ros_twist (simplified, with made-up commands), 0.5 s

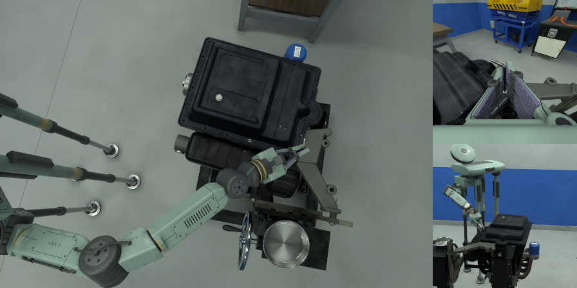R 511 830 1022, 14 93 -33, 99 -15 0, 4. Camera 476 552 1885, -14 9 -99, 56 83 0

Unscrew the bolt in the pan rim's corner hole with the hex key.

twist: {linear: {x: -0.004, y: 0.002, z: 0.001}, angular: {x: 0.00, y: -0.01, z: -0.33}}
gripper: {position: 0.000}
